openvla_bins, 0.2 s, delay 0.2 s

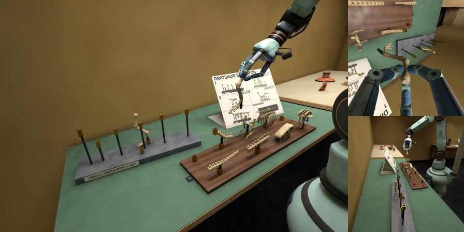R 280 -161 619, -61 75 25, -78 -62 -7, 9, tips 0 -14 146, 11 6 146, -10 6 146. Base. Camera 408, -9 -92 -39

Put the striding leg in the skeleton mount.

91 137 122 128 129 130 0 128 128 128 128 128 128 128 128 128 128 128 128
